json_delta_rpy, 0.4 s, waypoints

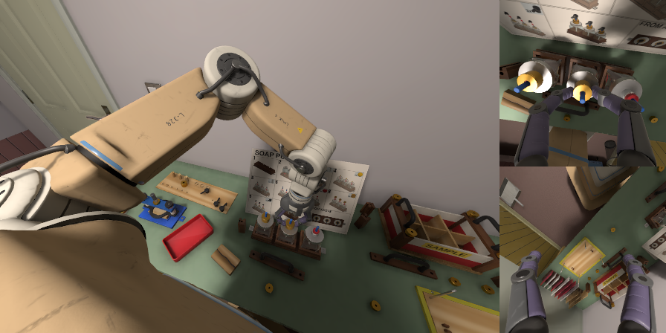R 282 -316 356, 0 0 -100, 50 87 0, 126, tips 0 -74 146, 0 74 147. L 393 116 118, 1 1 -100, 54 -84 -1, 22, tips 0 20 145, 0 -19 146. Base. Head 38 42. Camera 90 49 623, 59 45 -67, 61 -79 0

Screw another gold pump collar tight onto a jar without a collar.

{"right": {"position": {"x": 0.1, "y": 0.6, "z": -0.2}, "rotation": {"roll": -0.2, "pitch": 0.2, "yaw": 0.8}, "thumb": {"thumb_x": 0.0, "thumb_y": 0.1, "thumb_z": 0.0}, "index": {"index_x": 0.0, "index_y": -0.1, "index_z": 0.0}}, "left": {"position": {"x": -0.1, "y": 0.5, "z": 0.2}, "rotation": {"roll": 0.0, "pitch": 0.5, "yaw": -52.7}, "grip": 0.06, "thumb": {"thumb_x": 0.0, "thumb_y": -29.6, "thumb_z": -15.5}, "index": {"index_x": 0.0, "index_y": 44.0, "index_z": -27.0}}, "base": {"forward": 0.2, "left": 0.9, "turn_left": 0.0}}
